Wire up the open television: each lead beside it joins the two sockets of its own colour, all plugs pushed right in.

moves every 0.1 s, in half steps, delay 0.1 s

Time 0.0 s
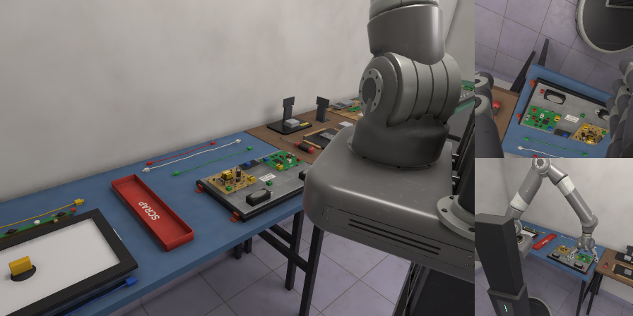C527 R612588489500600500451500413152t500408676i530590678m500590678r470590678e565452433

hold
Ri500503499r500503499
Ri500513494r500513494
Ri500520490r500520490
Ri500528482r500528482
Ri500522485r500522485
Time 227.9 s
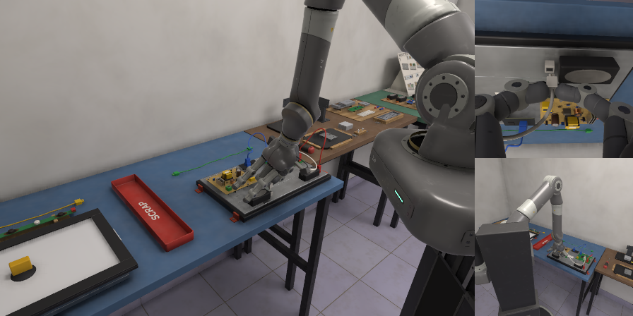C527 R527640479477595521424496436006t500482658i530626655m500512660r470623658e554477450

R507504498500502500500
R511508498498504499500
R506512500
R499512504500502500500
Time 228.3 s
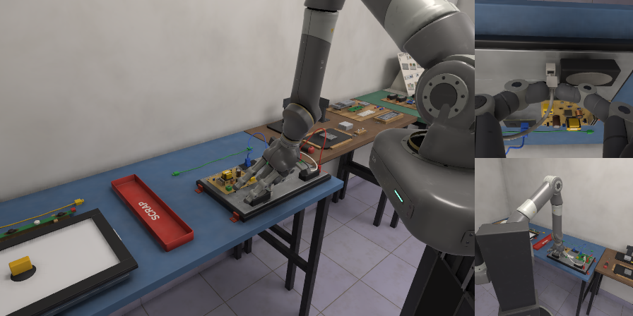C527 R529641478478595520423495437006t500482658i530626655m500512660r470623658e554478451

R493510506
R493508506
R497506503
R497506503
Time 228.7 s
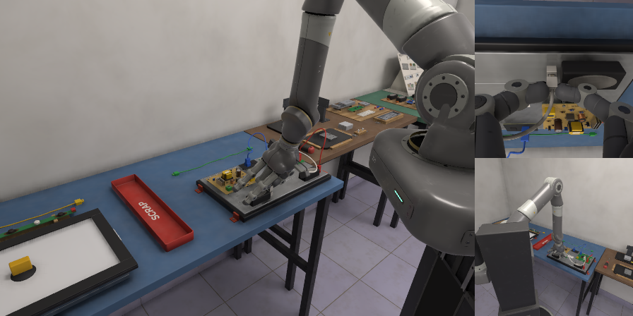C527 R528643479478595520422495438006t500482658i530626655m500512660r470623658e553480452

R497508501
R498508499
R500510500
R502510501
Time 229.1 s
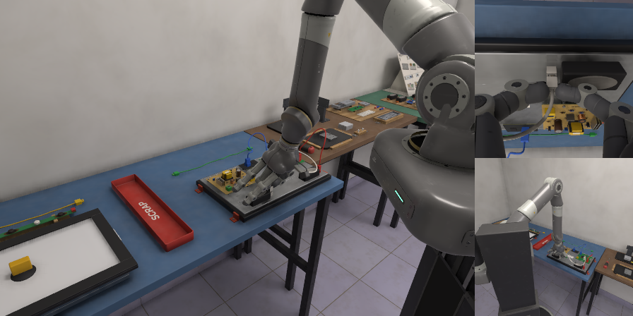C527 R528644479478595521422495438006t500482658i530626655m500512660r470623658e553480452

R502510501
R500510500
R500512500
R500514500
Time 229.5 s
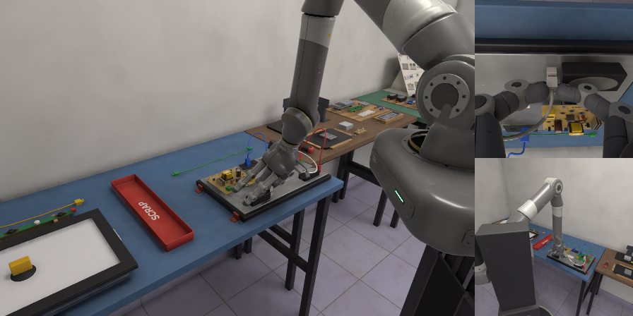C527 R528644479478595521422495437006t500482658i530626655m500512660r470623658e553481452

hold
hold
R500508500492500493500r500503497
R500506500482500485500
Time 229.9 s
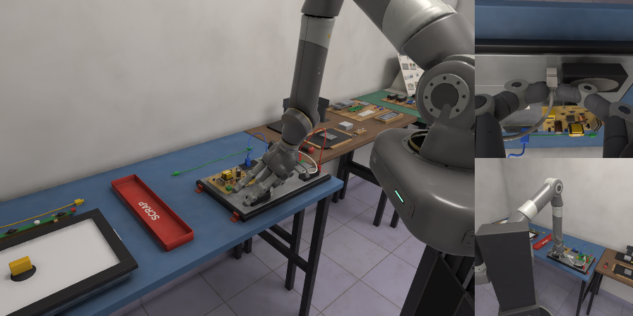C527 R528645479478596520422495437006t500482658i530626655m500512659r470624658e552481452

R503506499479500482500
R503506497479500482500
R504506495479500482500
R503506497479500482500
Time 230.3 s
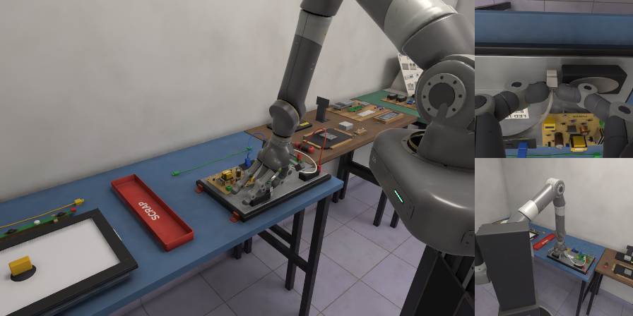C527 R528645479491599506422496438006t500482658i530626655m500512659r470624658e556482454

R503504499487500489500
hold
hold
R503508497
